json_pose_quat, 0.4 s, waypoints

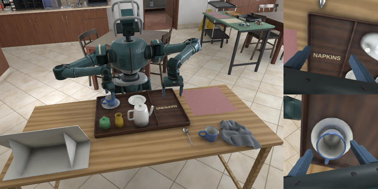R 265 -183 97, -5 0 -100, 90 43 -5, 90. L 500 207 200, -1 0 -100, -8 -100 0, 93. Base. Camera 1436 -107 863, -82 11 -56, 16 99 -4
{"right": {"position": [0.265, -0.183, 0.097], "rotation": [0.021, -0.535, -0.844, 0.016], "gripper": 0.090}, "left": {"position": [0.500, 0.207, 0.200], "rotation": [0.001, -0.999, 0.042, 0.005], "gripper": 0.093}, "base": [0.000, 0.000, 0.000]}

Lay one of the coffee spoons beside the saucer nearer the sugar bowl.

{"right": {"position": [0.294, -0.208, 0.124], "rotation": [0.014, -0.552, -0.833, 0.007], "gripper": 0.080}}
